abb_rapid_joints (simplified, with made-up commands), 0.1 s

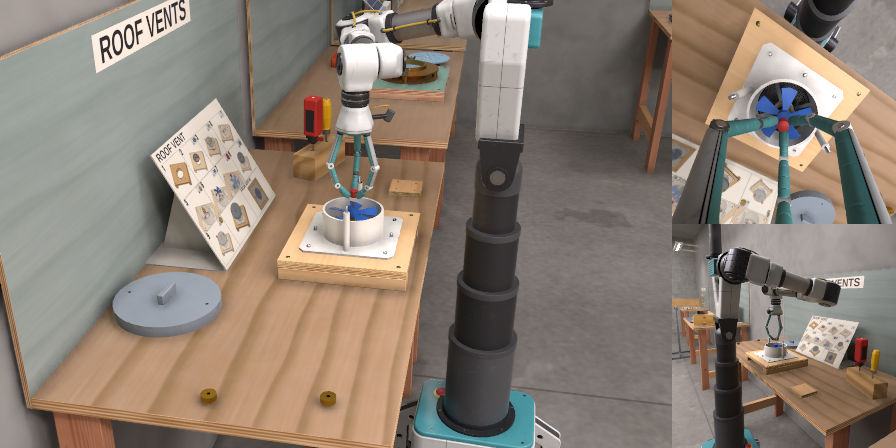R joints 75 20 -93 137 74 -95 22, 314 54 155, 1 0 -100, -7 100 0, 17, tips 0 -17 199, 13 6 199, -11 6 199. Torso joints 475. Base. Camera -19 1623 850, 21 -88 -43, -97 -23 0
MoveAbsJ [74.9,20.3,-93.1,137.1,73.5,-94.9,22.5], v10, fine, tool0;
g_MoveTo 16.5;
Set_thumb [0.0,-17.1,198.7];
Set_index [13.2,6.4,198.7];
Set_middle [-10.7,5.8,198.9];
Set_torso [474.9];
Set_base [0.0,0.0,0.0];

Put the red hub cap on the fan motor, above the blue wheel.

MoveAbsJ [75.0,20.3,-93.1,137.1,73.6,-94.9,22.5], v10, fine, tool0;
Set_index [12.8,5.7,198.4];
Set_middle [-10.8,6.0,199.0];
Set_base [-0.1,-0.1,0.0];
